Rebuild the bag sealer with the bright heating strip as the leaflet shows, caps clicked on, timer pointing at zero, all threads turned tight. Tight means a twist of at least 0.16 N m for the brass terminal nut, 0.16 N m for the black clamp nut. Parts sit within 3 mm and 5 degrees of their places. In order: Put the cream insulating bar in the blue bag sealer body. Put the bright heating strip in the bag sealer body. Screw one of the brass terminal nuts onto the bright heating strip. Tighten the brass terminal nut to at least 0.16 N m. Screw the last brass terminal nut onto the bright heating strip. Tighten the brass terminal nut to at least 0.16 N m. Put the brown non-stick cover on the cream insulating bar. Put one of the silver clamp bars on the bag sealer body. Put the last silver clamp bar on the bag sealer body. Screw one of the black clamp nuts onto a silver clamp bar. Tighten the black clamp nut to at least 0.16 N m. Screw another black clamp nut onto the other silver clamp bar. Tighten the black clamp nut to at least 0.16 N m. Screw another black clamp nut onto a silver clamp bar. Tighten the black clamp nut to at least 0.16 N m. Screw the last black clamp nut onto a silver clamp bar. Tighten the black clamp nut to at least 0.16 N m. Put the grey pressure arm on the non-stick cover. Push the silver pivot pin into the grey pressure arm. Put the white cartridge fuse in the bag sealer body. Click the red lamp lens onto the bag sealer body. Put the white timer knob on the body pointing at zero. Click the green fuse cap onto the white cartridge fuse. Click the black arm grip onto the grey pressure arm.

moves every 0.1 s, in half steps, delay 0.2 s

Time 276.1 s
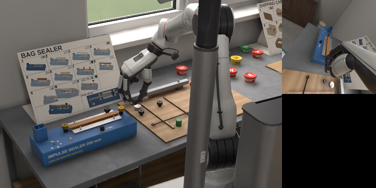C528 R492693601500600501406500465015t520550676i533585678m509587678r485561580l469559573e546593525

R463498474498464500500t503514496m500492496
R467500476498464500500
R473500477498464500500
R475498477498464500500
R477498477498464500500
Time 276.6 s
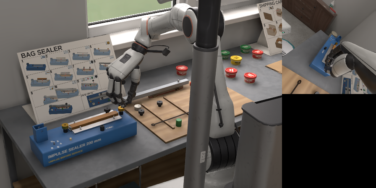C528 R482693595500600500424500435015t521549676i533585678m509587677r485561580l469559573e540596530

R477500477498462500500
R479502479500464500500
R481504481500464500500
R485510483498472500500
R489522485498486500500
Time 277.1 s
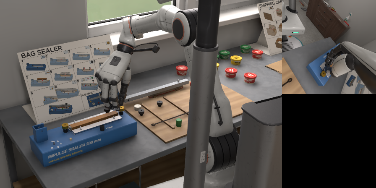C528 R475693589500600500454500411015t522549676i533585678m509586677r485561580l469559573e534599534

R494520490500494500500
hold
hold
hold
hold
